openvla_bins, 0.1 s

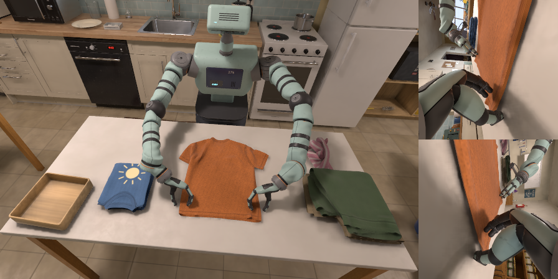R -109 250 855, 8 98 17, 100 -6 -7, 38, tips 11 14 104, 18 65 105, 3 65 105. L 192 267 846, -17 97 17, 99 16 4, 37, tips 12 -14 104, 18 -64 105, 3 -65 105. Base. Camera 1610, 2 -72 -70

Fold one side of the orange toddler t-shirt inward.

128 128 128 128 128 128 117 129 129 128 128 127 128 128 126 128 128 128 128 128 128 128 116 128 128 128 128 129 128 128 129 128 128 128 128
